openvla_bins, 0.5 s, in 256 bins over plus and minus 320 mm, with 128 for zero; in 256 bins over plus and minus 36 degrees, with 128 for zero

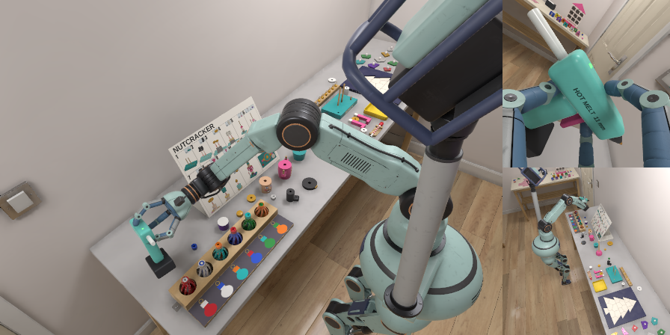R -304 179 912, -72 59 -37, -69 -56 46, 59, tips 0 -39 146, 29 16 146, -34 20 146. Base. Camera 970, -6 -71 -70

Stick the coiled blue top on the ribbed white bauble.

169 135 116 55 172 88 79 128 128 128 128 128 128 128 128 128 128 128 128
